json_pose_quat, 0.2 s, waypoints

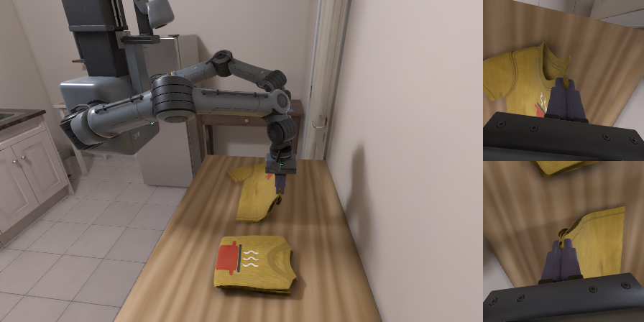R 622 -179 141, 3 0 -100, -100 0 -3, 5. L 623 209 141, 3 0 -100, 100 0 3, 4. Base. Camera 592 -886 624, -12 87 -47, 99 13 -2
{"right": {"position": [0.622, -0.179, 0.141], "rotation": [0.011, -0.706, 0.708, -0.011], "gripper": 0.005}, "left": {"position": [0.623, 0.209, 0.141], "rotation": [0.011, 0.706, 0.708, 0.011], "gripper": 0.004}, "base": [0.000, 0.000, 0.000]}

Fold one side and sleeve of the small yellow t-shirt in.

{"right": {"position": [0.632, -0.179, 0.169], "rotation": [0.026, -0.706, 0.708, -0.028], "gripper": 0.000}, "left": {"position": [0.632, 0.209, 0.169], "rotation": [0.028, 0.706, 0.707, 0.027], "gripper": 0.000}}
